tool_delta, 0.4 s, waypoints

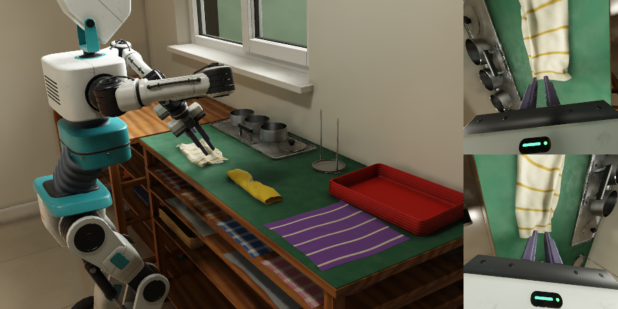R -118 645 1770, 46 87 19, 80 -50 32, 18. L -197 646 1985, 46 87 19, -80 50 -32, 18. Base. Camera 702, -2 35 94, 100 5 0

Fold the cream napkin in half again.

R501502492508500500500 L500499491492501500500 B500500500
